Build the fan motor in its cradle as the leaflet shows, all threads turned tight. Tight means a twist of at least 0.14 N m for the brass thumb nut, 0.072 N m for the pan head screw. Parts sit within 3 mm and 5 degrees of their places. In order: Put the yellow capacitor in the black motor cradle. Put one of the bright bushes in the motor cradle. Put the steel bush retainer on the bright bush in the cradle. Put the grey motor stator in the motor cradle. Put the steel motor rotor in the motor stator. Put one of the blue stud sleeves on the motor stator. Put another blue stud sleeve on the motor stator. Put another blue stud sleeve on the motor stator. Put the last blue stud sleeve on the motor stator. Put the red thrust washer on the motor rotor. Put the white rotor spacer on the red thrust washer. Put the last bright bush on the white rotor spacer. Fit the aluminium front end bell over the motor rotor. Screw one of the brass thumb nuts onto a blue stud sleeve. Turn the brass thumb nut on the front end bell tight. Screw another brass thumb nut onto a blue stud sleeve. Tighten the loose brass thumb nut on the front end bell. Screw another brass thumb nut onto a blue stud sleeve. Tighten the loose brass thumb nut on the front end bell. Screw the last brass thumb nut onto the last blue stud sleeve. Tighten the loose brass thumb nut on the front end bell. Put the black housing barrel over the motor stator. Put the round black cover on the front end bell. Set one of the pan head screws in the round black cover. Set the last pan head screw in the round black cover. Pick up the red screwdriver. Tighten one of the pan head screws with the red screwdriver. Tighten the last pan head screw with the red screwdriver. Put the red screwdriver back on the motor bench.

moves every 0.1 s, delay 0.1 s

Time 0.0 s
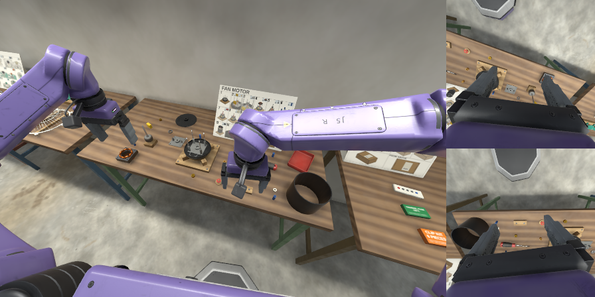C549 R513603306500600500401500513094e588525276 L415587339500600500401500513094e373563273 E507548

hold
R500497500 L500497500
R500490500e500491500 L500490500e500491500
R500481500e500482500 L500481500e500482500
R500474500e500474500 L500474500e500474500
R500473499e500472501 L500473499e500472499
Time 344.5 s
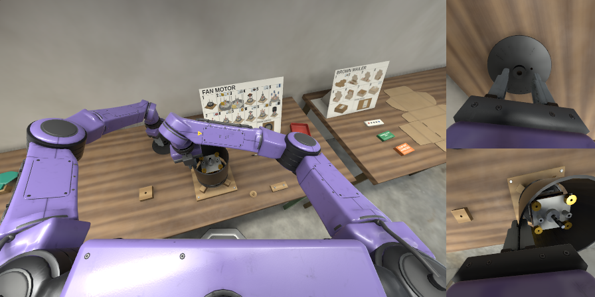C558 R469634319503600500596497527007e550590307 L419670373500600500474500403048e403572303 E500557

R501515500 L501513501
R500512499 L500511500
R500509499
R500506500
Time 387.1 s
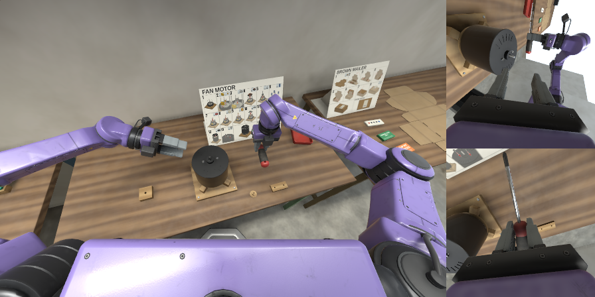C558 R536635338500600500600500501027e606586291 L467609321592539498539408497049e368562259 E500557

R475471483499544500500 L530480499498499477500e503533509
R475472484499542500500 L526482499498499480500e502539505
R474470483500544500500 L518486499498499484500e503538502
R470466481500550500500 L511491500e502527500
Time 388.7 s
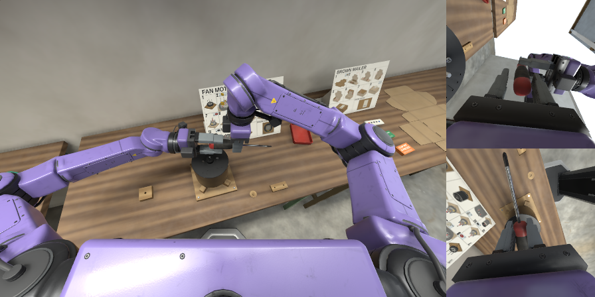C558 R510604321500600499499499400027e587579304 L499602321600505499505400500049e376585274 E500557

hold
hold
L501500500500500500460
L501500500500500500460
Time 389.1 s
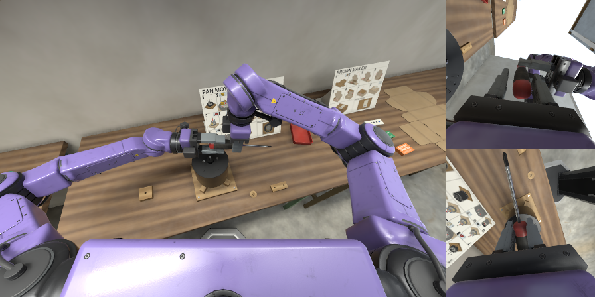C558 R510604321500600500499500400027e587579305 L500602321600505499505400500049e377586275 E500557

L500500500500500500465
hold
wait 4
R500499500500500500519
hold
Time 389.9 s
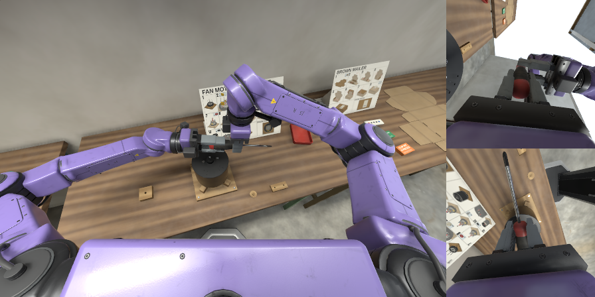C558 R510604321500600500499500400027e587579305 L500601321600505499505400500029e377586275 E500557

hold
hold
R500494499
R500480499e500484502
R501465500500499501500e502470502
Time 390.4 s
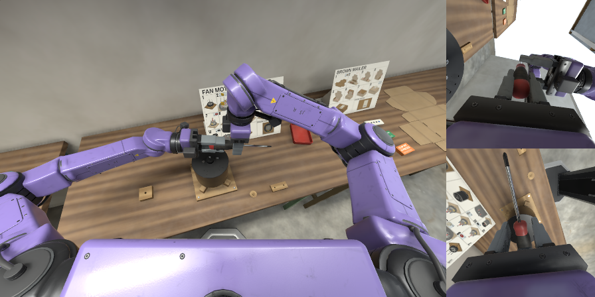C558 R510604321500600499499499400046e587579305 L500602321600506499506400500029e377586275 E500557

R505454500500497501500
R514456500500491500500e514457495 L500499500496499502500
R529467500500482500500 L500498500487498508500e499489503
R543480500500473500500 L500496501478497515500e498477506
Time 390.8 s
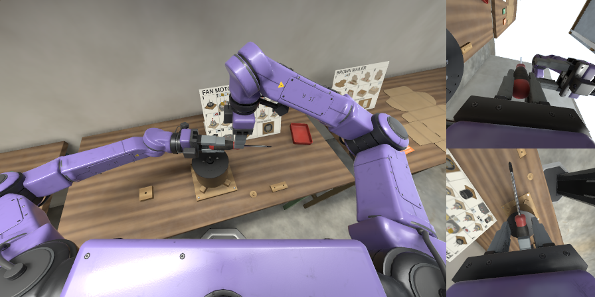C558 R511593321500600500502500400046e588569305 L500602321600506499506400501029e377586275 E500557

R554491500500466500500 L500494502470495521500e500466510
R560497500500462500500 L501493503466493524500e501454513
R562500500500460500500 L500492504465490525500
R562501500500460500500 L498492503465487525500
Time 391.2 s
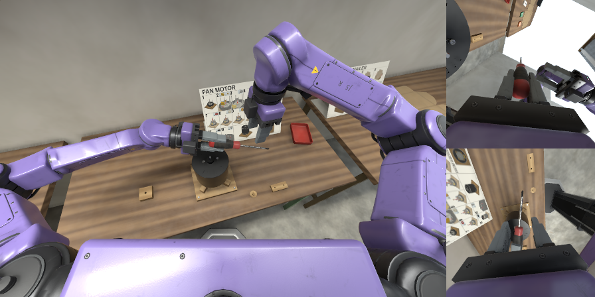C558 R525588321500600500532500405046e600562298 L500600321597524499523407527029e376577277 E500557

R562501500500460500500 L497492504465484525500
R562501500500460500500 L496492503466481525500
R562501500500459500500 L496492504467479526500
R563501500500459500500 L496492504469477526500
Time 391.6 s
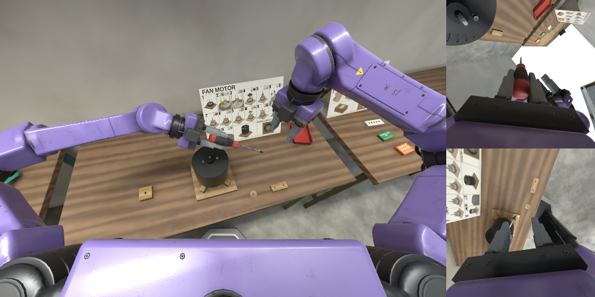C558 R544588321500600500568500427046e615560285 L500598322588548499538431562029e379560281 E500557

R563502500500459500500 L496492504471475526500
R563502500500460500500 L495491504472473526500
R562502500500460499500 L495491503474472525500
R560501500500461499500 L495490503476470525500
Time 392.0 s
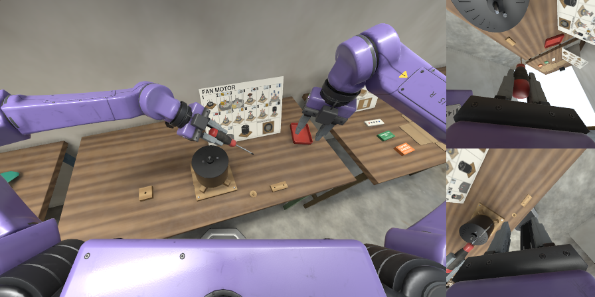C558 R563588321499600499593500462046e624559270 L498596323571570500534466588029e387543284 E500557

R554501500500464499500 L495490503478469525500
R543501500500472500500 L495490503481467525500
R527501500500482500500 L494490503483466525500e548453493
L494489503485465525500
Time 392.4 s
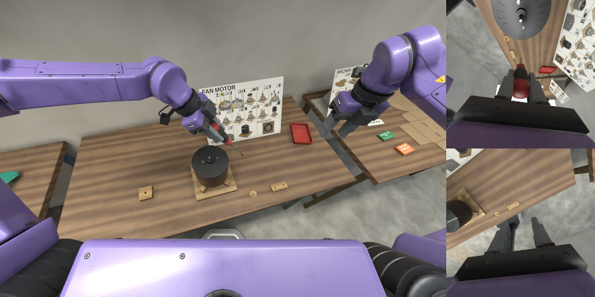C558 R580589321500600500600500500046e629560259 L497593324550587500509495600029e398528284 E500557

L494488503487464525500
L494488503490463525500
L493488503492463525500
L494493503495466523500
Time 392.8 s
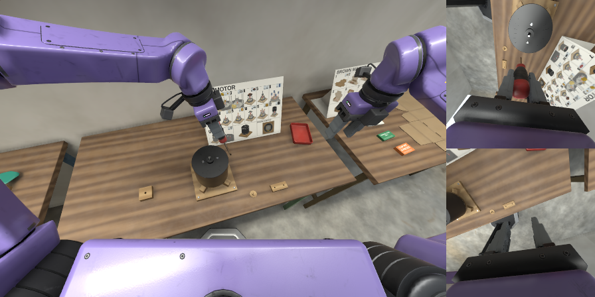C558 R584589321500600500600500507046e630561257 L495590325525597500471508595029e413515281 E500557

L495502502497472519500
L497509501499480514500
L498509501500488508500
hold
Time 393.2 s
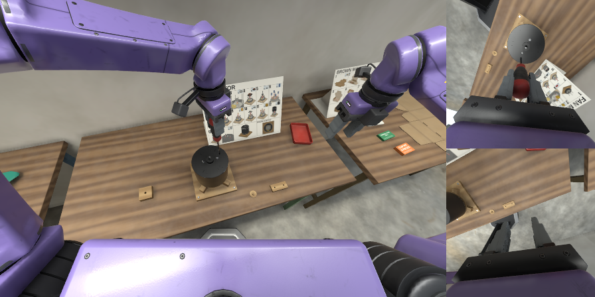C558 R583589321500600500600500507046e629561257 L493589326503600500441502581029e427509279 E500557

hold
hold
hold
hold
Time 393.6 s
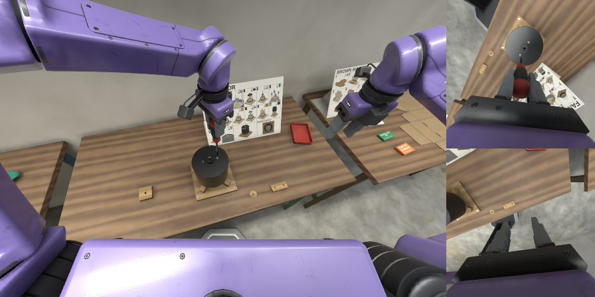C558 R583589321500600500600500507046e630561257 L493591326500600500437500578029e430509278 E500557

hold
L499503498499500500500
L498507496498500499500
L498509496
L498509497
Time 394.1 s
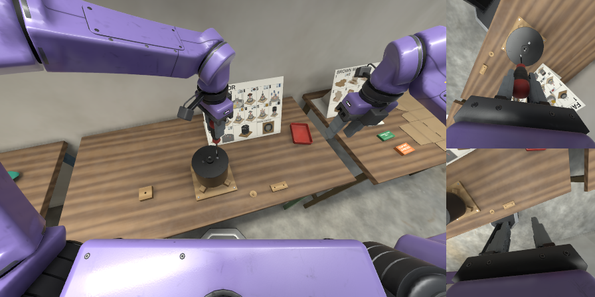C558 R583589321500600500600500507046e630561257 L493592326500600499437501578029e429509279 E500557

L499507498
L500506499
L500506500
L500507500500504500500
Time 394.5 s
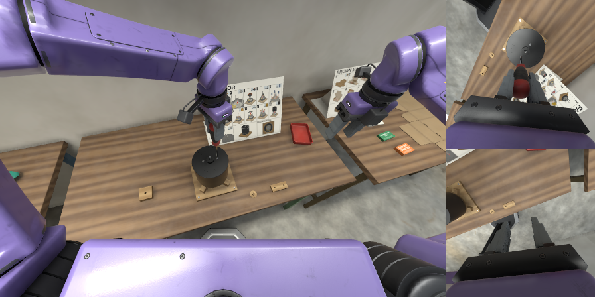C558 R583589321500600500600500507046e630561257 L493594325500600499437501577029e429509280 E500557

L500508500500524500500
L500507501499547500500
L500507501499566500500
L499507501499576500500
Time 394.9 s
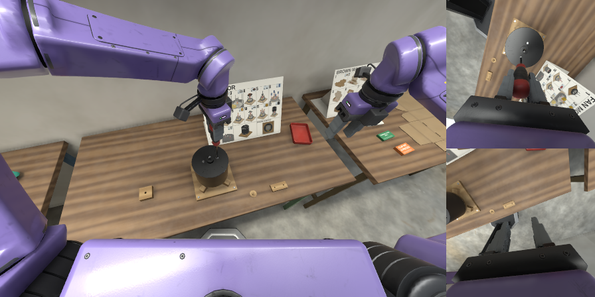C558 R583589322500600500600500507046e630561258 L493594325500600499459500591029e428510281 E500557

L499507501499580499500e489513513
L499507500499581499500
L499507500499582500500
L499507500499582500500
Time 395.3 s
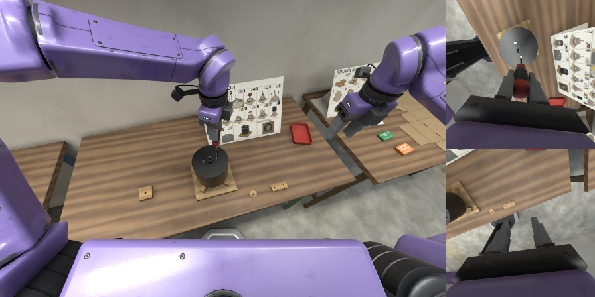C558 R583589322500600500600500507046e630561257 L493594326499600500539501592029e425514285 E500557

L499507500499582500500
L499507501499582500500
L499507500499582500500
L499507500499582500500
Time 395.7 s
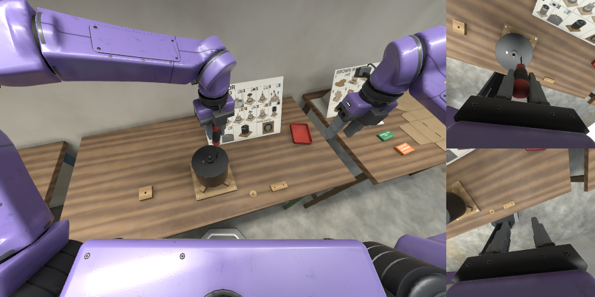C558 R583589322500600500600500507046e630561257 L493594326498600501595501531029e422517287 E500557

L499507500499582500500e494510508
L499507500499582501500e495509507
L499507501499582501500e495509506
L499507501499582501500e494510507
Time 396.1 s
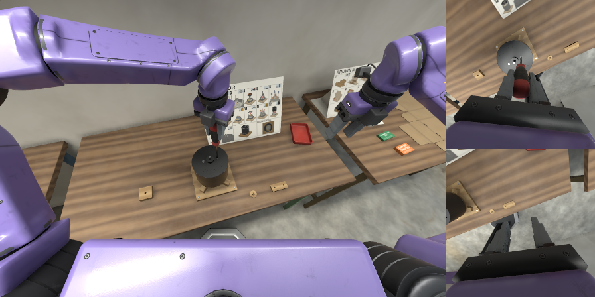C558 R583589322500600500600500507046e630561257 L493594326499600502586502449029e420520289 E500557

L499507501499582501500e494510507
L499507501499582500500e494509507
L499507500500582500500
L499507500500582500500
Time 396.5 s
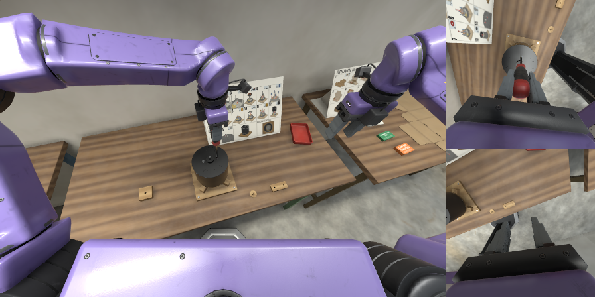C558 R583589322500600500600500507046e630561258 L493594326500600502518502402029e418522291 E500557

L499507500500582501500
L499507501500582501500
L499507501500582501500
L499507501500582500500
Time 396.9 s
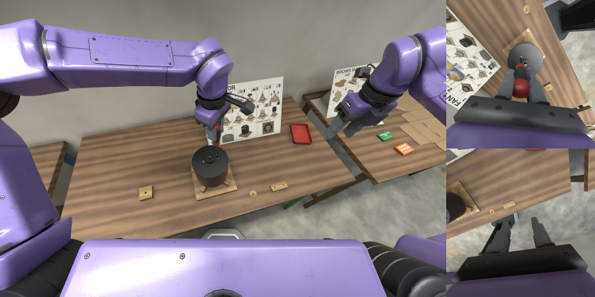C558 R583589322500600500600500507046e630561258 L493594325501600501437502422029e416524292 E500557

L499508501500582500500
L499508501500582500500
L499508501500582500500
L500508501500578500500
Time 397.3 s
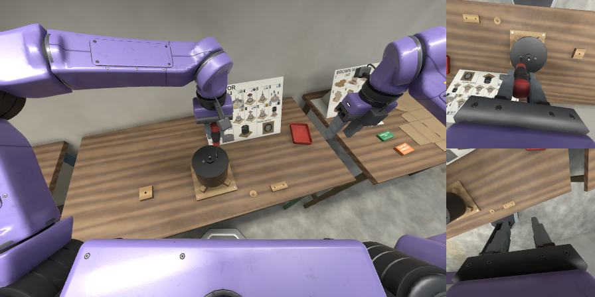C558 R583589322500600500600500507046e630561258 L493594325502600500400502496029e415527294 E500557

L500508501500558500500
L500508501499535500500
hold
hold
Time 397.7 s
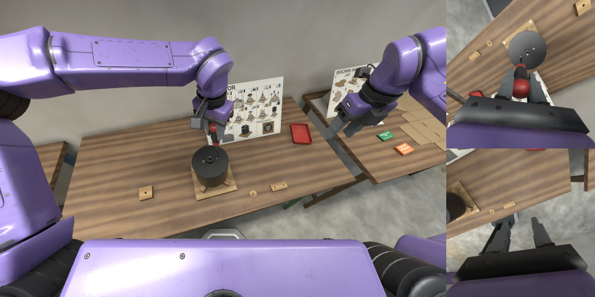C558 R583589322500600500600500507046e630561258 L493594325501600499415501552029e415528295 E500557

hold
hold
L500501501500497500500
L500495501500490500500e501495496
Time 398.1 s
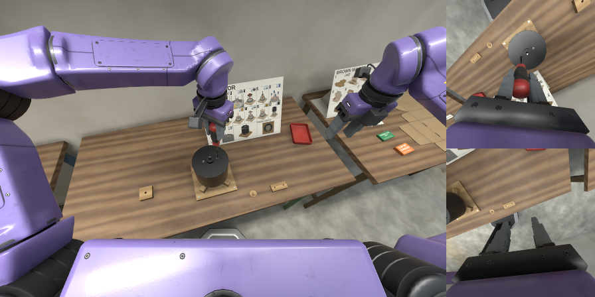C558 R583589322500600500600500507046e630561258 L493594325501600499416501554029e415528295 E500557

L500493501499470500500e502493495
L500493500499448500500
L500494499500432500500
L500496499500424501500
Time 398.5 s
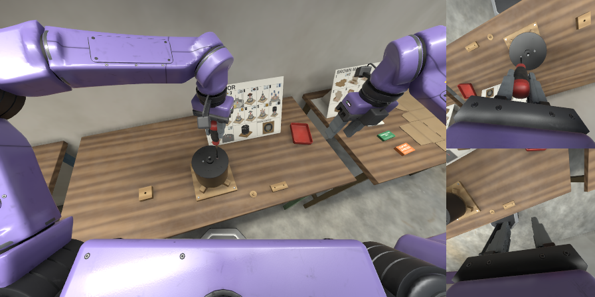C558 R583589321500600500600500507046e630561257 L493593325501600499403501525029e416526293 E500557

L500498499499421501500
L501498500499420501500
L501499500499419500500
L501499500500419500500e504492495
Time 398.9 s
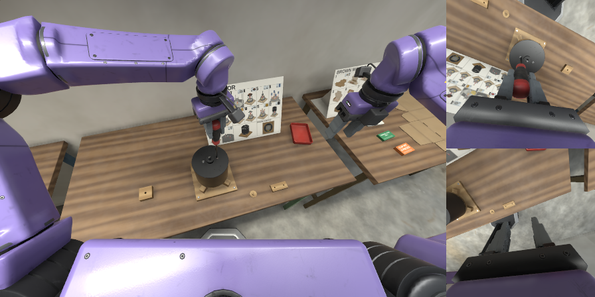C558 R583589321500600500600500507046e630561257 L493592325501600499416500446029e416525292 E500557

L500499499500419500500
L500498499500419501500
L500498499499419501500
L500498500500419501500
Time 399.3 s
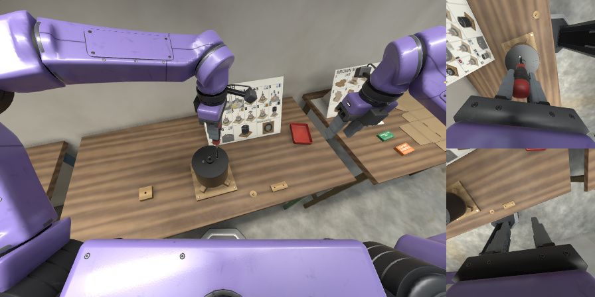C558 R583589321500600500600500507046e630561257 L493592325501600500486500401029e417522291 E500557

L500498500500419501500e507490493
L500499500500419501500
L500499499500419501500
L500498499500419501500
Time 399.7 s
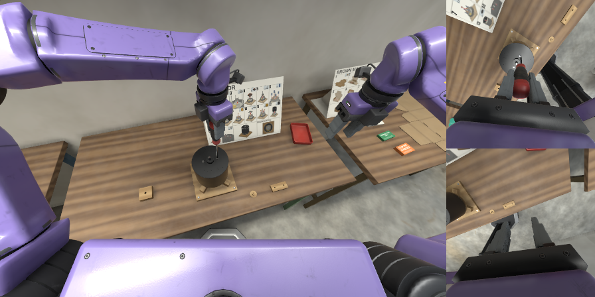C558 R583589321500600500600500507046e630561257 L493591325500600500565500424029e419520289 E500557

L501498500500419501500e508489491
L501498500500419501500
L500499500500419501500
L500498499500419501500
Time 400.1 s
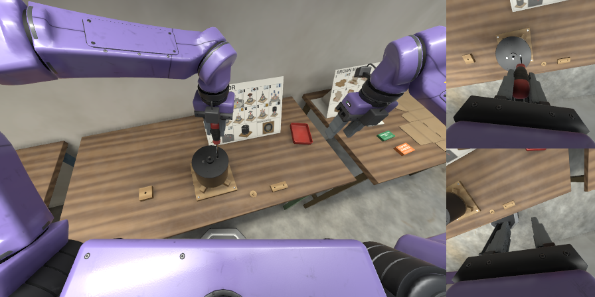C558 R583589321500600500600500507046e630561257 L493591325499600499600501499029e421517287 E500557

L500498499500419501500e511488489
L500498499500422501500
L500499499500442501500
L500499500
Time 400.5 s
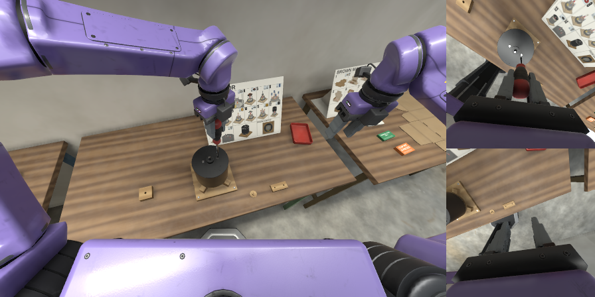C558 R583589321500600500600500507046e630561257 L493590325499600499568501574029e424513284 E500557

L500500500500485500500
hold
hold
hold
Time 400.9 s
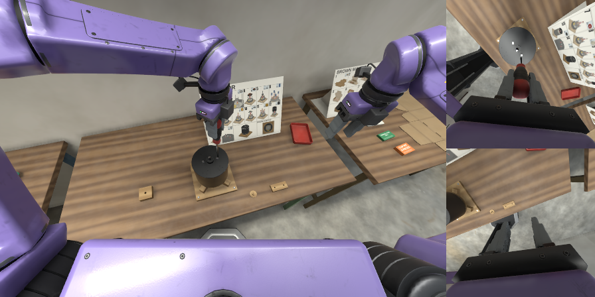C558 R583589321500600500600500507046e630561257 L493590325499600499551502586029e426512282 E500557

hold
L499503501
L498507502501500500500
L497509502
L498509501
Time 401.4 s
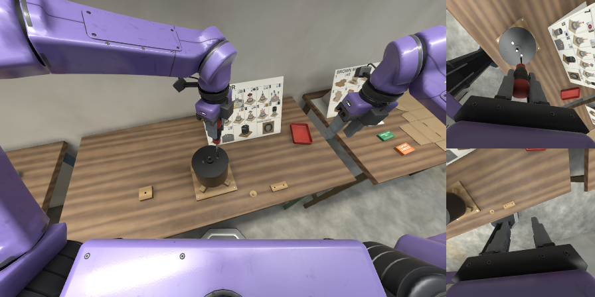C558 R583589321500600500600500507046e630561257 L493591325499600499551501586029e425512283 E500557

L499508500
L500507500
L500506500
L500505500500504500500
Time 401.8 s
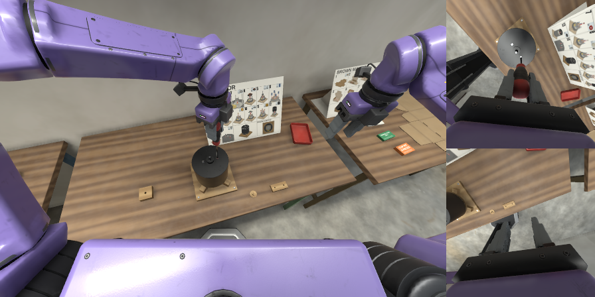C558 R583589321500600500600500507046e630561257 L493594325499600499551501586029e425513283 E500557

L500505500500524500500
L500505500500547500500
L500505501500566500500
L499505501499577500500e491511510
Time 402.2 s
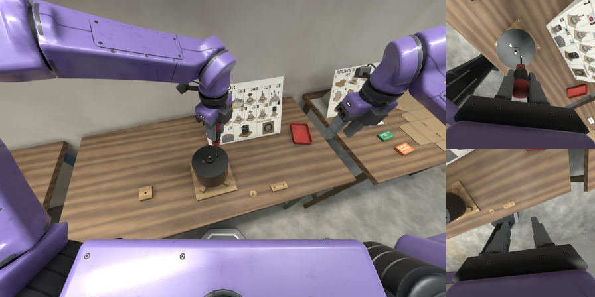C558 R583589322500600500600500507046e630561257 L493594325498600500565501576029e425514285 E500557

L499505501499581500500e491511509
L499505501499582500500e491511509
L499505500500583500500e491511509
L499505500500583500500e491511508
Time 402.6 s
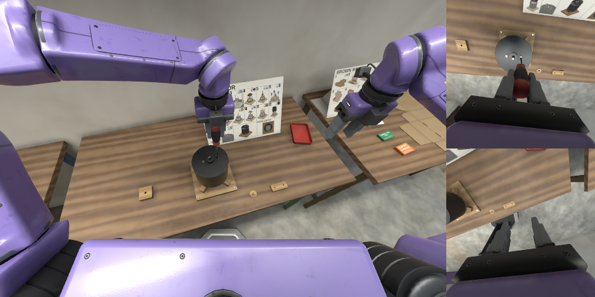C558 R583589322500600500600500507046e630561257 L493594326498600501600501505029e422517287 E500557

L499505500500583500500e491511508
L499505501500583500500e492511508
L500505501500583500500e493511508
L500505501500583500500e493511507
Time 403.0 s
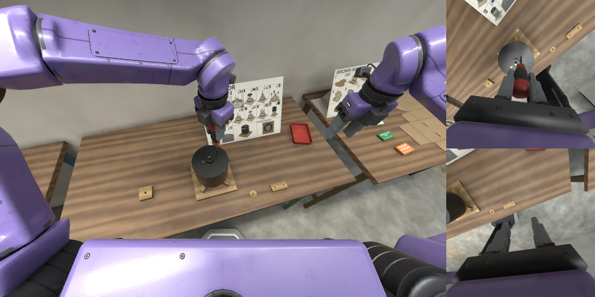C558 R583589322500600500600500507046e630561257 L493594326500600502568502427029e420519289 E500557

L500505501500583500500e494510507
L500505501500583500500
L499505501500583500500
L499505500500583500500
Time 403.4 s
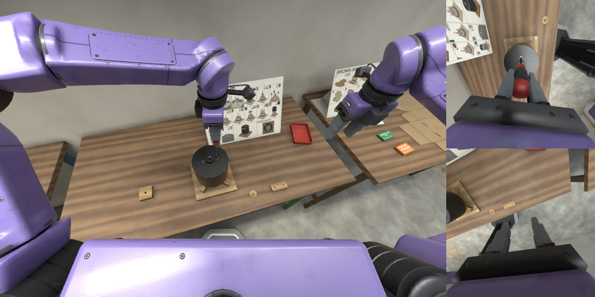C558 R583589322500600500600500507046e630561257 L493594326501600501489501401029e418522291 E500557

L499505501500583500500
L500505500500583500500
L500505500500583500500
L500505501500583500500
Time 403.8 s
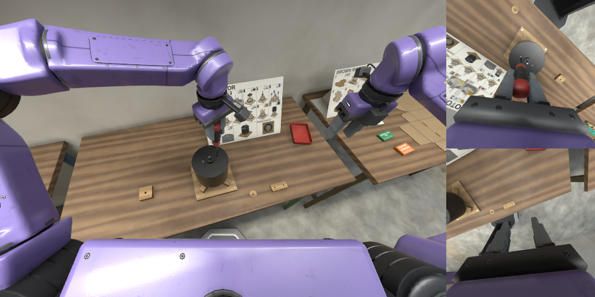C558 R583589322500600500600500507046e630561257 L493594325501600500417501444029e416525293 E500557

L499505501500583500500
L499505501500579500500e500504503
L499505501500559500500
hold
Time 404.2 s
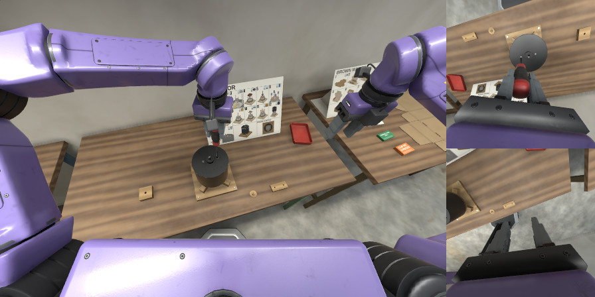C558 R583589322500600500600500507046e630561257 L493594325501600499404501526029e416527294 E500557

L500505500500516500500
hold
hold
hold
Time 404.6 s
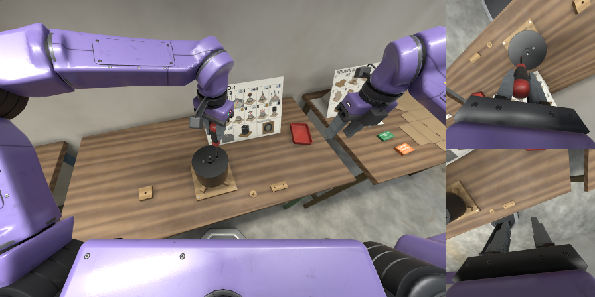C558 R583589322500600500600500507046e630561257 L493594325501600499416501554029e416526294 E500557

L500499501500496500500
L500493501500489500500
L500492501499470500500
L500492501499449500500
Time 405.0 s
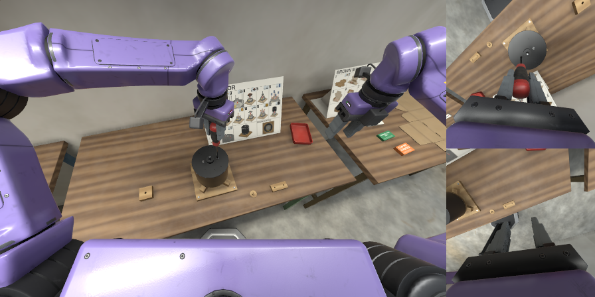C558 R583589321500600500600500507046e630561257 L493594325501600499414501551029e416526293 E500557

L500495500499433500500
L500497499499425501500
L500498500499423501500
L500498500499422501500e503492495
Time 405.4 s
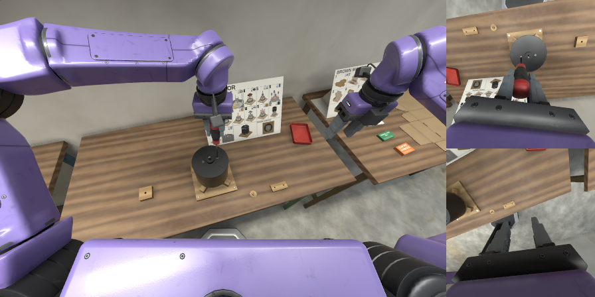C558 R583589321500600500600500507046e630561257 L493592325501600499400501495029e416525293 E500557

L500499500499421501500
L500499500500421501500
L500499500500421501500
L500498500500421500500
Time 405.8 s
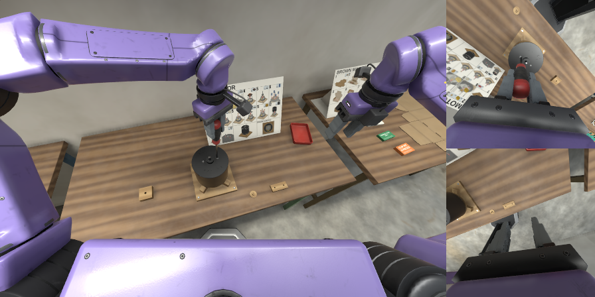C558 R583589321500600500600500507046e630561257 L493592325501600498436499423029e417523291 E500557

L500499500499421500500e504492493
L500499501499420500500
L500499501499420501500
L500498500499420501500
